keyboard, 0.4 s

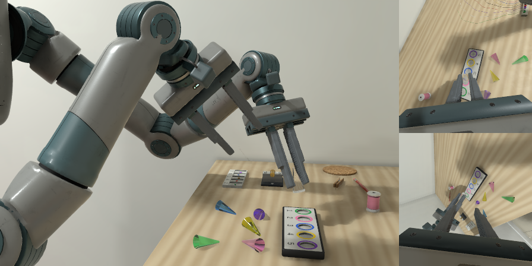R 71 126 712, 55 67 50, -75 66 -6, 55. L 194 237 799, 24 86 -44, -96 16 -21, 19. Camera 336, 0 17 99, 100 1 0

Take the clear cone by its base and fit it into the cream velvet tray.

L> d10 f34 w5 i7 q6 j10 x19
